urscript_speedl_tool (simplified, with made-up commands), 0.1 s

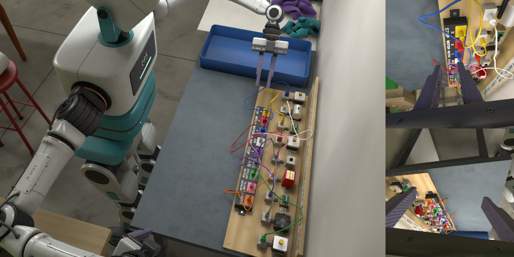R -58 904 291, 33 82 47, -82 0 57, 128. L 274 962 935, -13 74 -66, 98 0 -20, 30. Base. Camera 1124, 0 80 60, 100 -1 0

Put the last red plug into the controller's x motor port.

right: speedl(in_tool([0.000, 0.000, 0.000, 0.00, 0.00, 0.00]), a=5)
right: rq_move(0)
left: speedl(in_tool([0.130, -0.198, -0.174, -0.24, 0.17, -0.27]), a=5)
left: rq_move(116)
set_base([0.000, 0.000, 0.00])
